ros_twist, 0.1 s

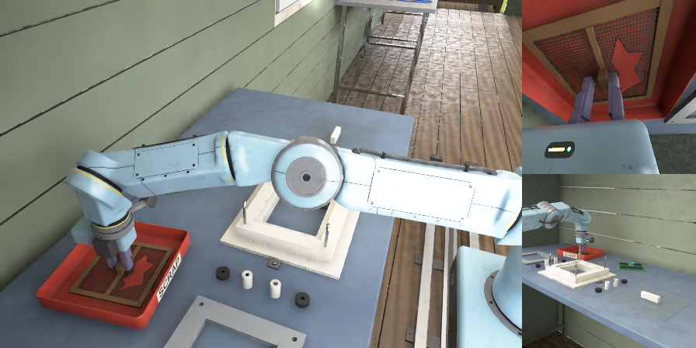R 763 186 26, -1 0 -100, -99 -16 1, 22. Base. Camera 337 546 585, 31 -75 -58, -92 -38 0

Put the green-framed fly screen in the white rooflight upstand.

twist: {linear: {x: 0.000, y: 0.000, z: 0.000}, angular: {x: 0.00, y: 0.00, z: 0.00}}
gripper: {position: 0.022}
cmd_vel: {linear: {x: 0.000, y: 0.000}, angular: {z: 0.00}}
